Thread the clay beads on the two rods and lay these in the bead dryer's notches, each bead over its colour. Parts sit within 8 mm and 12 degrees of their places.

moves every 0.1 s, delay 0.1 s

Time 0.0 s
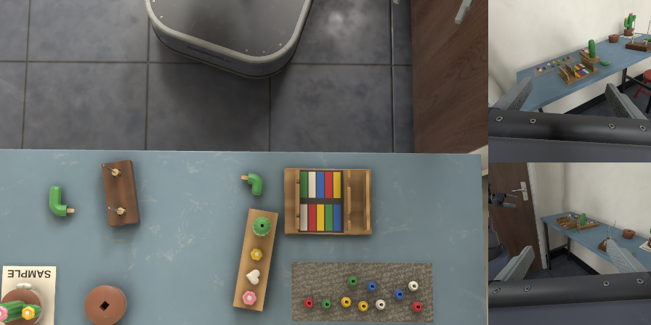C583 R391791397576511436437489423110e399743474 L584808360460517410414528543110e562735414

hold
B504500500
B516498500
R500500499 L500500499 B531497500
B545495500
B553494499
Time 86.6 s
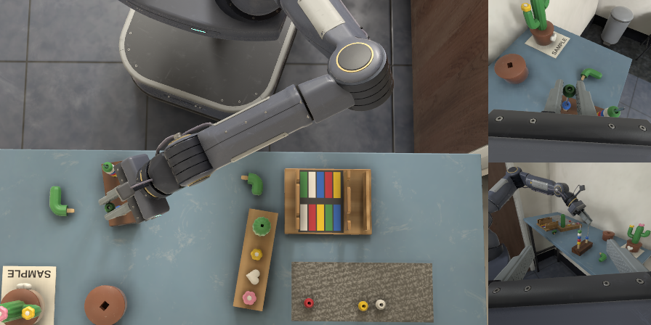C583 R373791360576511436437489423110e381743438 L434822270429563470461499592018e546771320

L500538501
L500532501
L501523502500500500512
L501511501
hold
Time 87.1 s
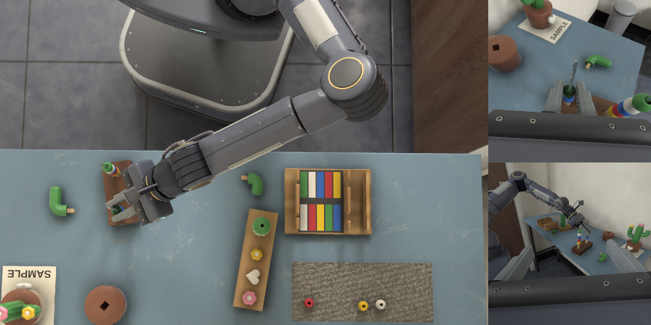C583 R373791360576511436437489423110e381743438 L434839270429563470461499592018e544776317

hold
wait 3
L501500501
L501500500
hold
hold
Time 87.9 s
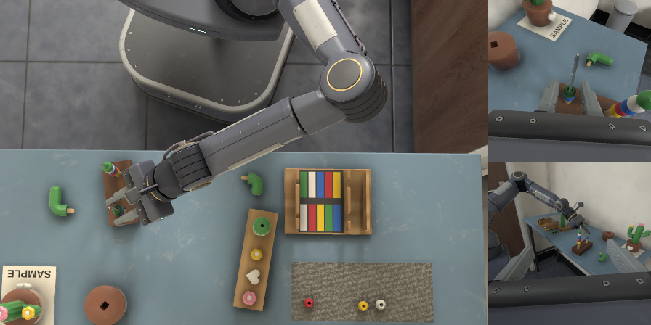C583 R373791360576511436437489423110e381743438 L434840270429563470461499592030e544776317

L501499501
hold
L502498501
L508489502
L516478503500498500500
L527471502500497499500
L536468498500497499500
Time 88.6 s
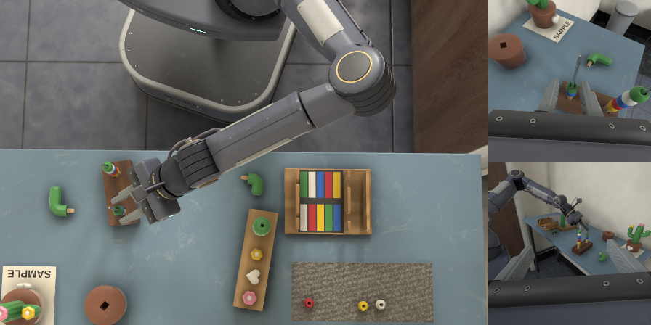C583 R373791360576511436437489423110e381743438 L439834271430564468459499591030e548774319

L542473491500497499500
L545479486500496500500
L546486483500496500500e526504517
L548491481500496499500
L547495480501496499500
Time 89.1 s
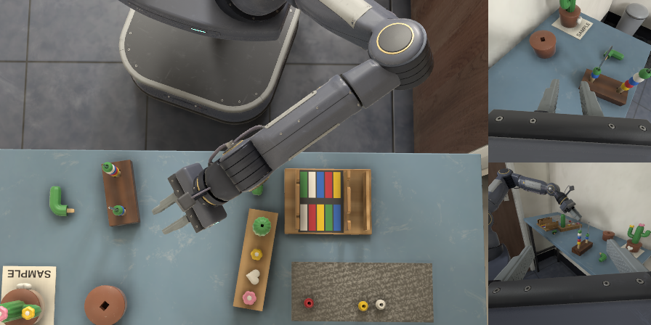C583 R373791360576511436437489423110e381743438 L462822264433565464453500588030e563773330

L547499479501496500500
L547502479500497500500
L548504478500496499500
L548506478500496499500
L547507480501496499500
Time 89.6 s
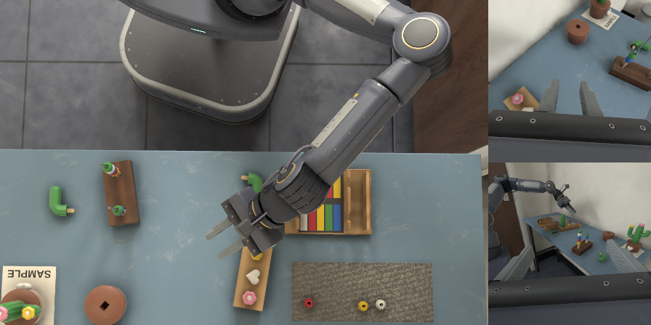C583 R373791360576511436437489423110e381743438 L487823252436566460447500585030e574780335

L547509480501496499500
L547510480500496499500
L547511481500496499500
L546512482500496499500
L547513482500496499500
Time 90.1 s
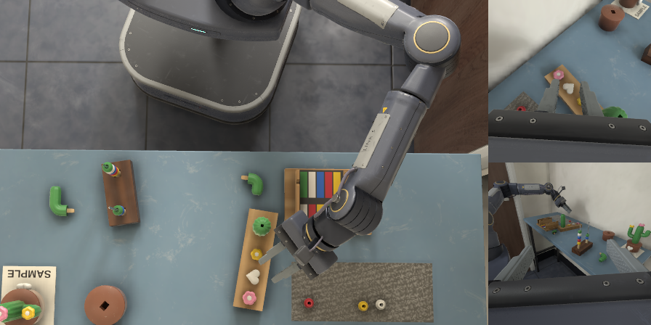C583 R373791360576511436437489423110e381743438 L512828240440567456441500581030e581789337

L548513482500496499500
L548514483501496499500e502513498
L547515485501496499500
L546516486500496499500
L546518486500496499500
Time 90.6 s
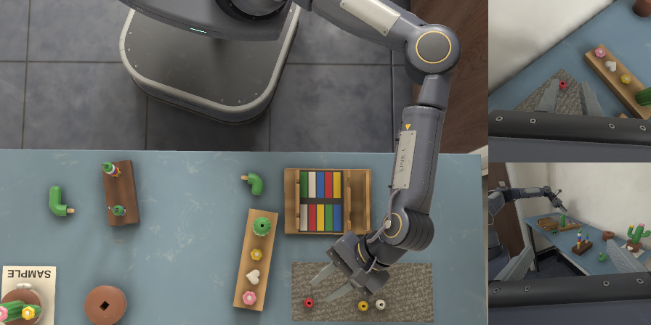C583 R373791360576511436437489423110e381743438 L538836231444568453435500576030e583797336

L545519487500496499500
L543520488500496499500
L532519491
L521517493501498500500
L509510496
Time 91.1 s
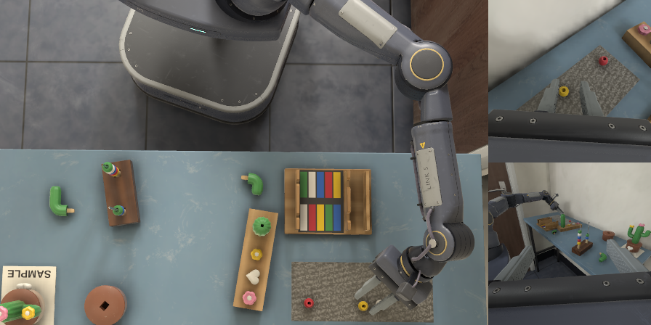C583 R373791360576511436437489423110e381743438 L559847224447569450431500573030e581807332

L503503499500499499500
hold
hold
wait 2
L499498501
hold
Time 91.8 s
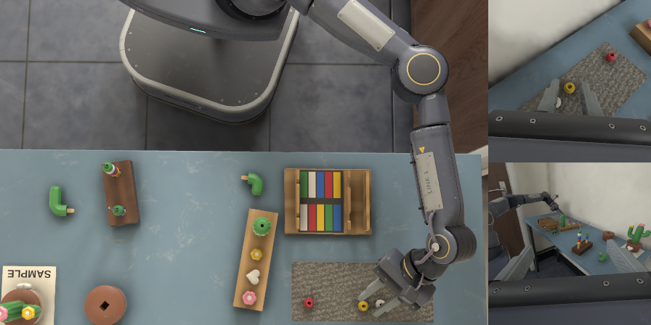C583 R373791360576511436437489423110e381743438 L560849223448570450430500572030e580809330

hold
hold
L497507499
L494515496
L494517495
L495514496
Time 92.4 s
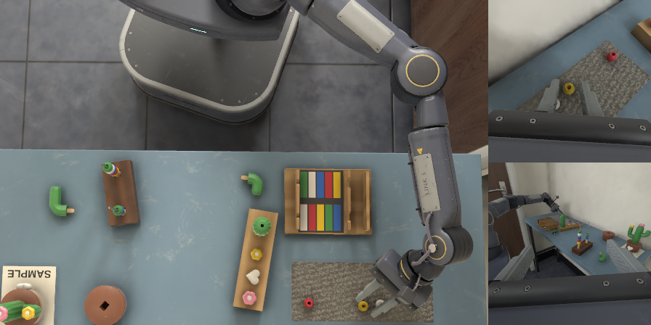C583 R373791360576511436437489423110e381743438 L559852222448569450430500572030e579811329

L497510498
L498506499
hold
hold
L500499501500499501485
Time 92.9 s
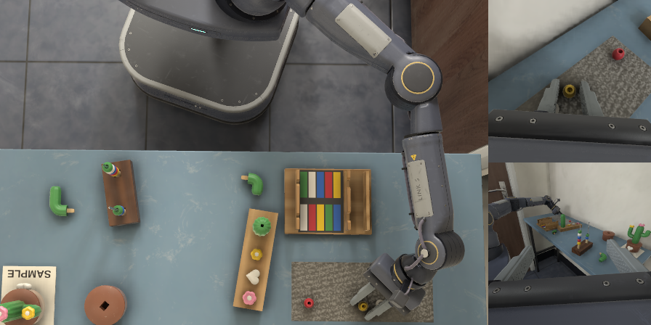C583 R373791360576511436437489423110e381743438 L557857221448569450430500572030e578814328

hold
L500499501500500500500
hold
L499497501
L495489503500501500500
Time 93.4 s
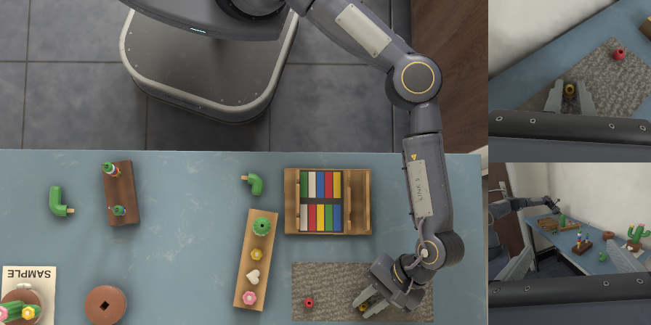C583 R373791360576511436437489423110e381743438 L557857221448569450430500571019e578814328

L489480506500502500496
L477474510499503500500
L466470513499503500500
L459472516500504500500
L457475517500504500500
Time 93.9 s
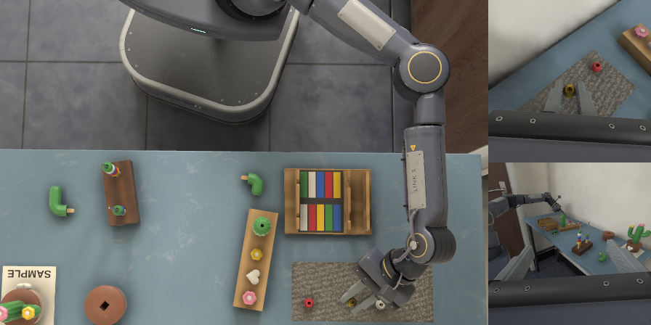C583 R373791360576511436437489423110e381743438 L548847224447569451432500574018e581807331

L456477517500504501500e500477505
L455478518500504501500e498477504
L455480518500504500500
L456481518500504500500
L454481518500504500500
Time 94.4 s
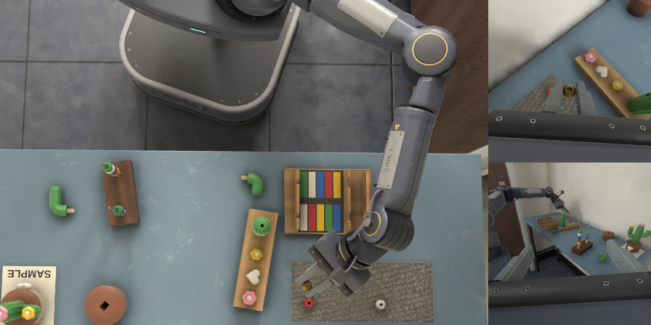C583 R373791360576511436437489423110e381743438 L525836234444569455438500578018e581795335

L454482518500504500500
L455483518500504500500
L455483518500504500500
L454484518500504500500
L454484518500504501500
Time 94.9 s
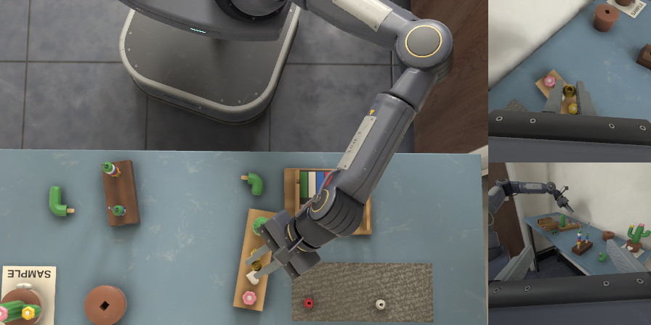C583 R373791360576511436437489423110e381743438 L500827243441569459444500583018e576785334

L453484518500504501500
L454485518500504500500
L453485519500504500500
L454486519500504500500
L453486518500504500500
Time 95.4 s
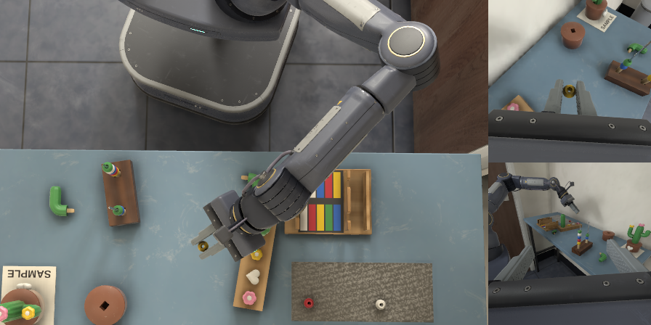C583 R373791360576511436437489423110e381743438 L475819253438569464450500586018e567777330

L453487518500504500500
L453488518499504500500
L452488519499504500500
L453489519500504500500
L455490518500504501500
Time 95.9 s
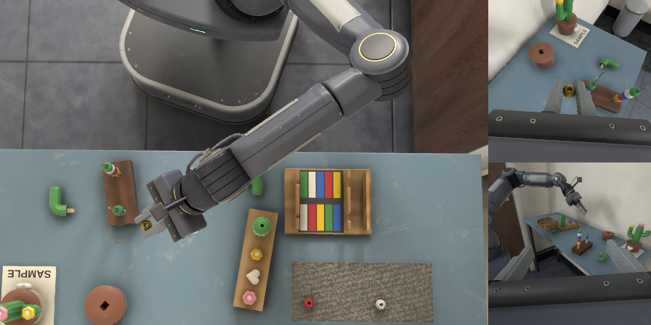C583 R373791360576511436437489423110e381743438 L450813262435569468456500590018e553771324

L463494515500503501500
L474497511500502500500
L487498506
L497499503
hold
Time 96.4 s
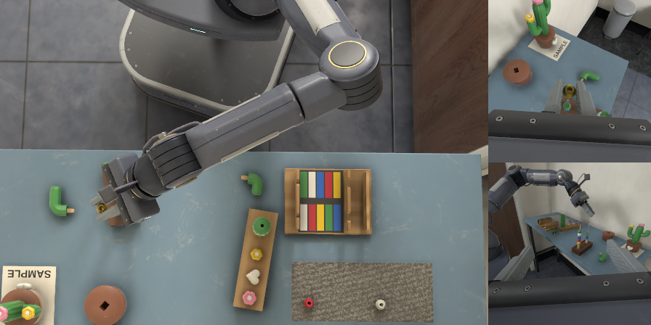C583 R373791360576511436437489423110e381743438 L433810269434569471460500592018e542769320

L501499501
hold
L503502502
L506505503e504497503
L506507502
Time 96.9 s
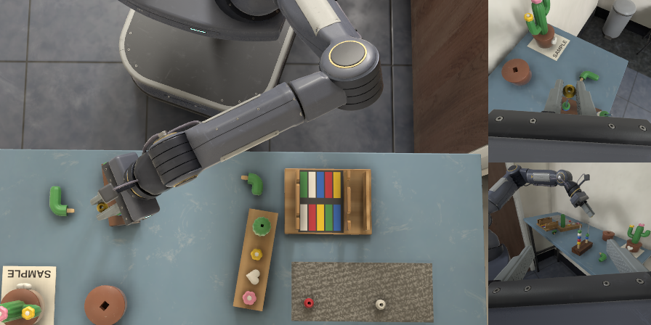C583 R373791360576511436437489423110e381743438 L433811270434569471460500592018e542769321

L503509502
L502510501
L501509501
L501507501
L501507501
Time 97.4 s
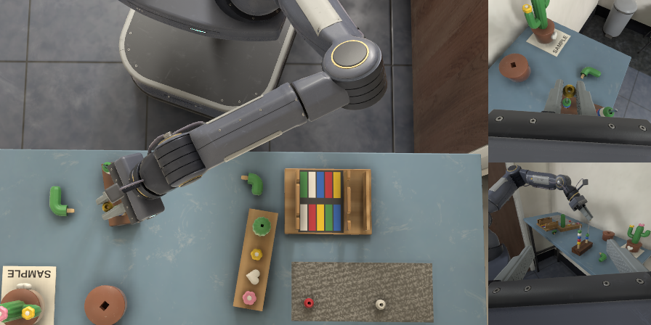C583 R373791360576511436437489423110e381743438 L434816270434569471460500592018e544769321

L501508500
L501511500
L501516501
L500521501
L500527501
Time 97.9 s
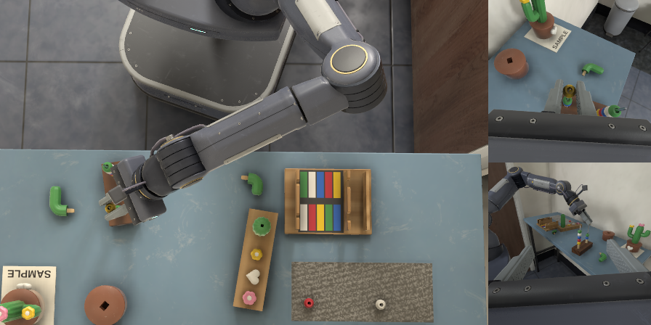C583 R373791360576511436437489423110e381743438 L434823270434569471460500592018e544771320

L500530501
L501526501
L501518501500500500512
L501508500
L501502501
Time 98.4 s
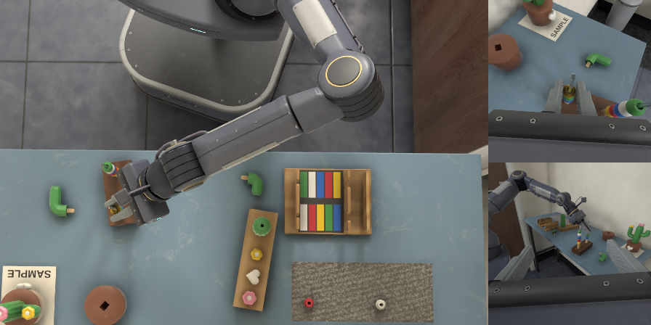C583 R373791360576511436437489423110e381743438 L434835270434569472460500592018e543775317

hold
hold
hold
hold
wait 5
L513495503499498501500
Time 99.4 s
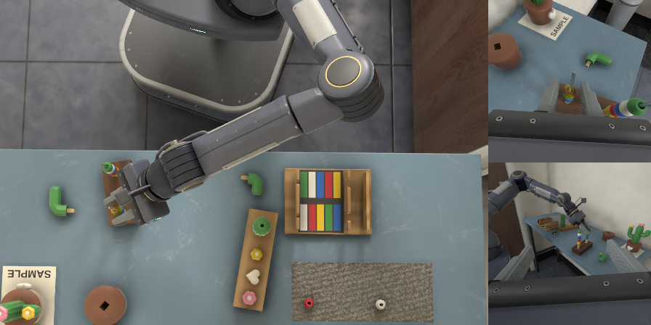C583 R373791360576511436437489423110e381743438 L434836270434569472460500592030e543775317

L527491506499495501500
L541486504499493502500
L548484499499492502500
L553485493499491502500
L551486489499491502500
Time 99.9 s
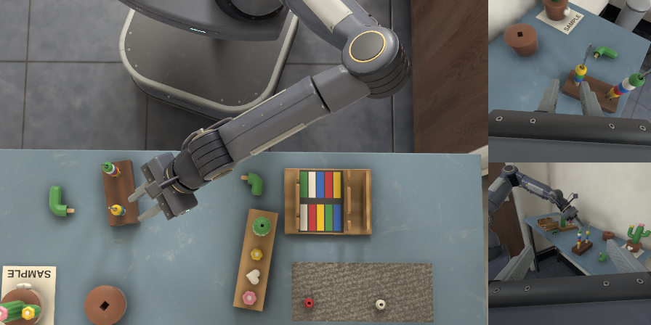C583 R373791360576511436437489423110e381743438 L450831271435567464452500588030e554768327

L551488484499491502500
L552490481499491502500
L553493479499491502500
L552496478499491501500
L551499477499491501500
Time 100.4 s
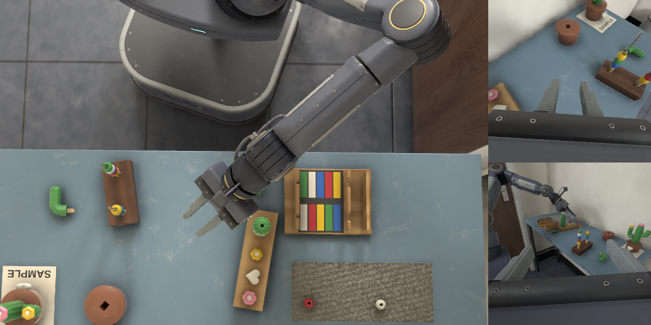C583 R373791360576511436437489423110e381743438 L478825262440564452438500578030e570768340

L550501476498491502500
L549504475498491502500
L549507474498490501500
L547510473498490501500
L546514473498491501500e509516500
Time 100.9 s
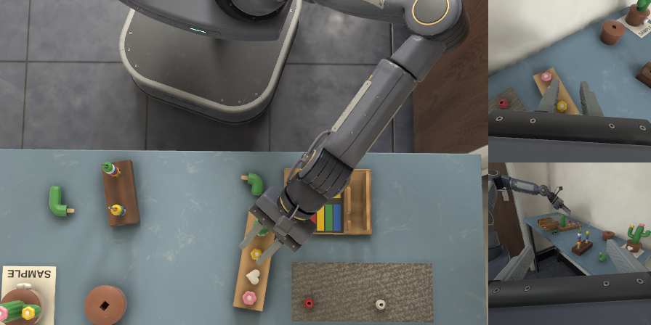C583 R373791360576511436437489423110e381743438 L504827248447561441425500567030e580776345

L546519472498491501500
L542522473498490501500
L538528472498490501500
L530531474498491501500
L520532479498492501500
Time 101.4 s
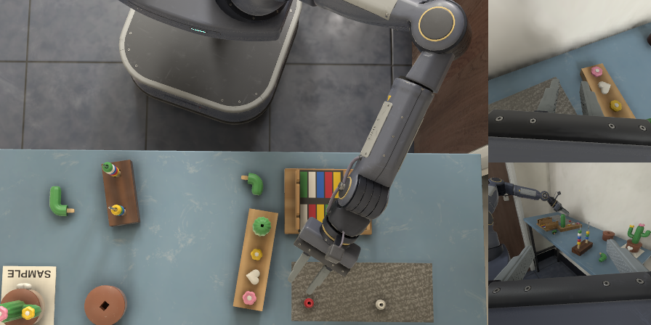C583 R373791360576511436437489423110e381743438 L527837232457558431415500553030e584787343

L510527485498494501500
L503514493
hold
hold
L499499501
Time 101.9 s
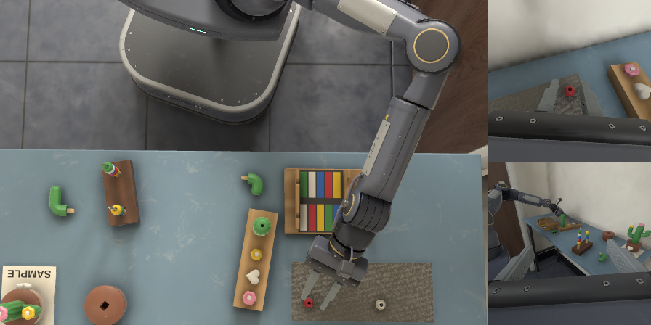C583 R373791360576511436437489423110e381743438 L532849225462556427411500546030e583794338

L499500500
L497507498500499499500
L496514495
L496515494
L497514495
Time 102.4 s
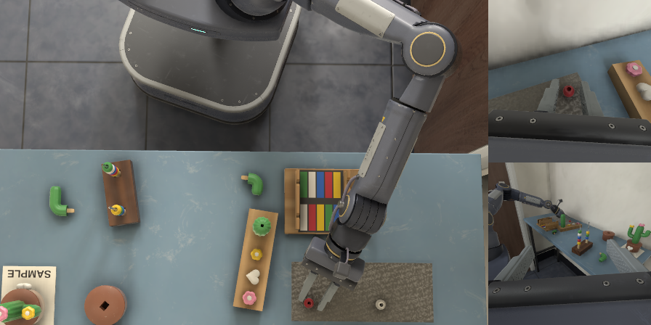C583 R373791360576511436437489423110e381743438 L531852224463557426411500545030e581794336

L498509497
L499506499
L499502500
hold
hold
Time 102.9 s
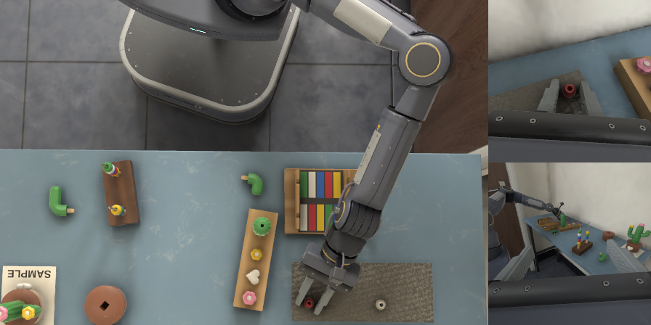C583 R373791360576511436437489423110e381743438 L530857222463557426411500545030e580797333

L500499501500500500485
hold
hold
hold
hold
hold
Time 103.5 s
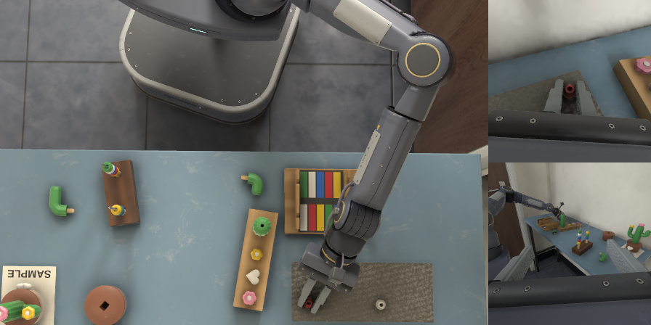C583 R373791360576511436437489423110e381743438 L530857222463557426411500545018e580797333

L500497501
L499485501500501500496
L497472502500503500500
L491460505500504500500
L484454508500504500500
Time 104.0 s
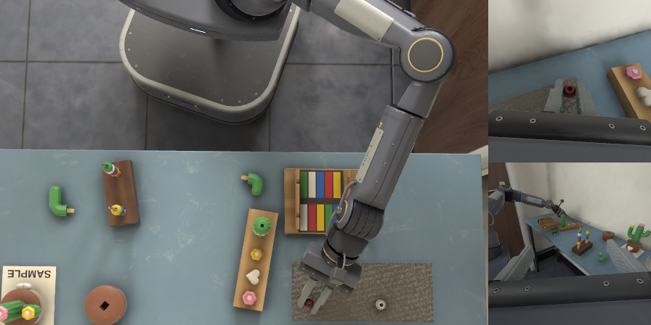C583 R373791360576511436437489423110e381743438 L529849223461557427412500547018e581796335

L476452512500505500500e494470507
L471457515500505500500
L465462517500505500500
L461467519500505500500
L458471520500506501500
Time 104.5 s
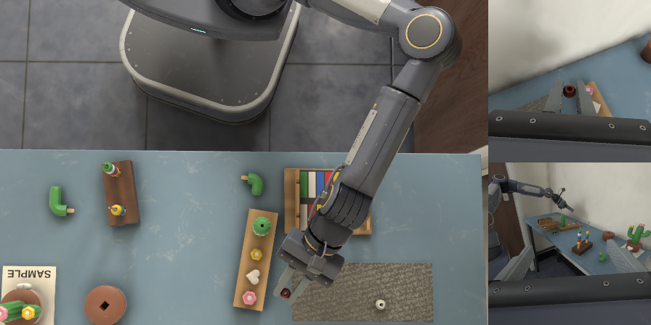C583 R373791360576511436437489423110e381743438 L514827230455557431416500555018e577781338

L456475521500506501500
L455479522500505500500
L454481522500505500500
L453484523500505500500
L454487522500505500500
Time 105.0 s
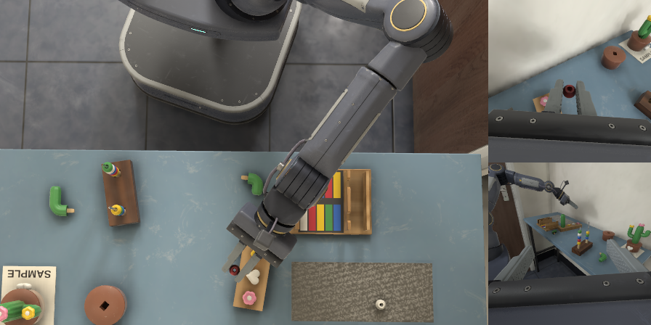C583 R373791360576511436437489423110e381743438 L490815241449557436422500562018e569768339

L452488523500505500500
L452491524500505500500
L452492524500505500500
L451493524500506500500
L452495523500506500500e472486495
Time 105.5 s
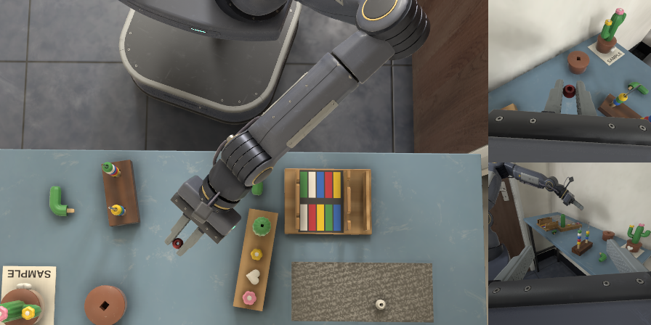C583 R373791360576511436437489423110e381743438 L465810254443557441428500569018e557758338

L452497524500505501500e470486495
L452498524500505501500e470490494
L453500523500505500500e471494493
L462501519500504500500e476497493
L473501514500503500500e482498494
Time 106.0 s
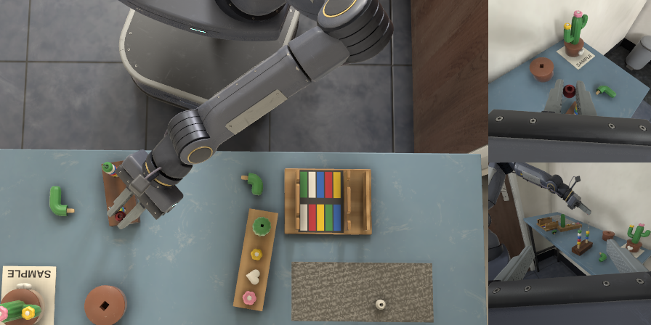C583 R373791360576511436437489423110e381743438 L439810266437557447435500576018e542752335

L486501508e490499496
Le497500498
hold
hold
hold
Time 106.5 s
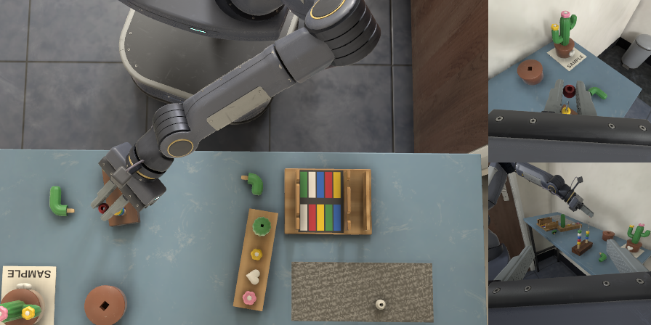C583 R373791360576511436437489423110e381743438 L434810269436557448436500577018e537752334

L502505503
L504510505
L503512504
L502510502
L501508501
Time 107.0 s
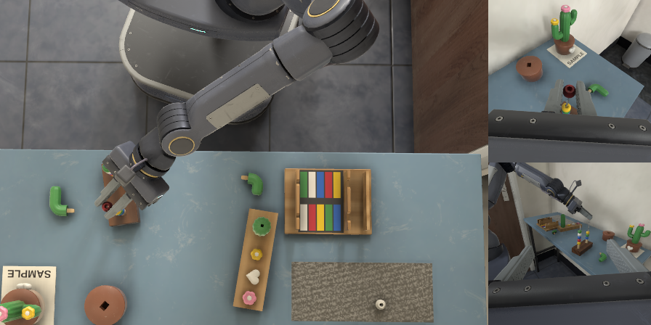C583 R373791360576511436437489423110e381743438 L435814270436557448436500577018e536751335

L501507501
L501508501
L501512500
L500519500
L501526501
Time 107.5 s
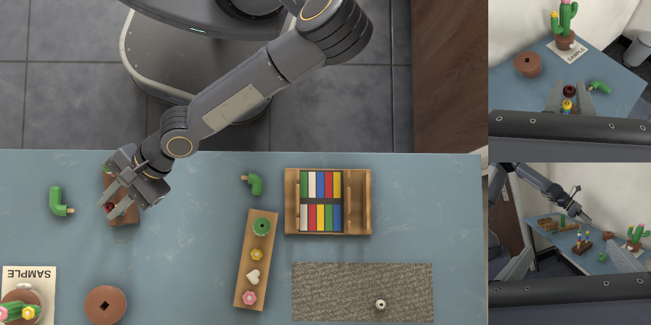C583 R373791360576511436437489423110e381743438 L435820270436557448436500577018e533751334

L501526501
L501522500500500500513
L501512500
L501503501
hold
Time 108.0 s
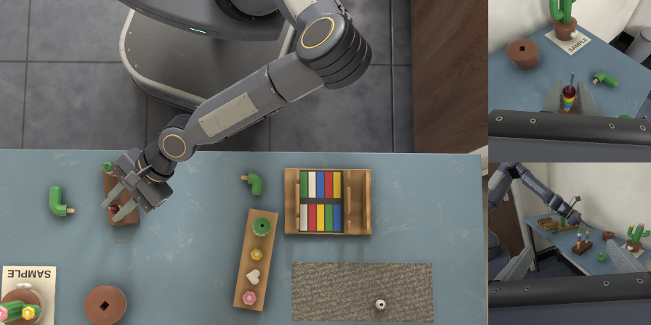C583 R373791360576511436437489423110e381743438 L435831269437557448437500577029e534758327

hold
hold
L508490503500498500500
L518480505500496500500
L532474503500494500500
L543476498500493500500
